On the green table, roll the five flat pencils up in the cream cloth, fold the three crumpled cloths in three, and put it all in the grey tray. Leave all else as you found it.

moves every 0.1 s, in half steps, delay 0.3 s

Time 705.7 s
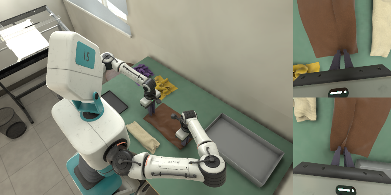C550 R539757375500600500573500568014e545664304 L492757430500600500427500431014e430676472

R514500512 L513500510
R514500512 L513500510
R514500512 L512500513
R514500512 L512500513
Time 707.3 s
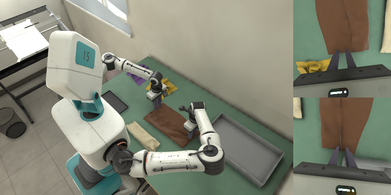C550 R550753385500600500573500569029e546663313 L502752440500600500427500431029e433675470

R516486514500502500503 L518486516500500500504
R516486514500504500500 L518486516
R514488512 L516488516
R511492509 L512492513
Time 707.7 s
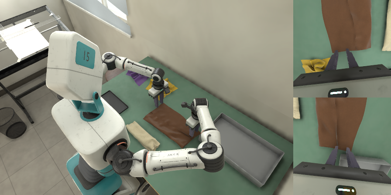C550 R553749388500600500573500568037e546663316 L505749444500600500427500431037e434673469

R507496505500502498500 L509494507
R504498502
hold
hold
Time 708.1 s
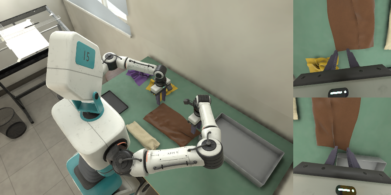C550 R556747391500600500575500566037e546662318 L508747447500600500427499431037e436673467

hold
R502504502 L500504502
R504510503e500500504 L502510504
R509516505e501504508 L505518505
R511522507e501508510 L507522507
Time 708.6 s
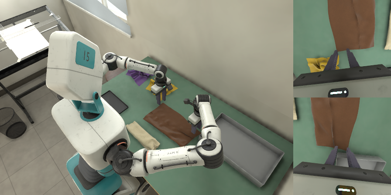C550 R556747391500600500575500566037e546662319 L508747447500600500427500431037e436673467

R511526507e501510512 L507526507
R511526507e501510512 L507526507
R509522505 L507522505
R504518503 L504518503
